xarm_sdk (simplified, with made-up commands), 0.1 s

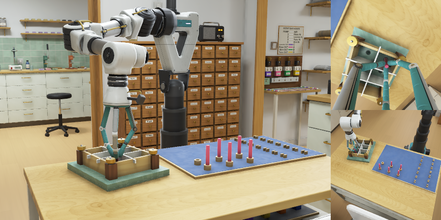R 511 -613 841, 0 -4 -100, -9 -99 4, 7, tips 0 -8 199, 10 6 199, -8 5 199. Base. Camera 1464 -1134 1145, -80 58 -16, 59 81 0
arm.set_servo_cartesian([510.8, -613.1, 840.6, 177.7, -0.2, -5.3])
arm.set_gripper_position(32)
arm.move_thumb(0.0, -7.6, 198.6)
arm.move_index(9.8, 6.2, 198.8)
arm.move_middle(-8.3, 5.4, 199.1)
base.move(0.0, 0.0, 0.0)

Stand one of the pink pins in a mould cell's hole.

arm.set_servo_cartesian([510.9, -612.3, 840.9, 177.7, -0.2, -5.3])
arm.set_gripper_position(29)
arm.move_thumb(0.0, -8.6, 198.6)
arm.move_index(10.4, 6.2, 199.3)
arm.move_middle(-8.8, 5.4, 199.6)
base.move(-0.1, 0.1, 0.0)
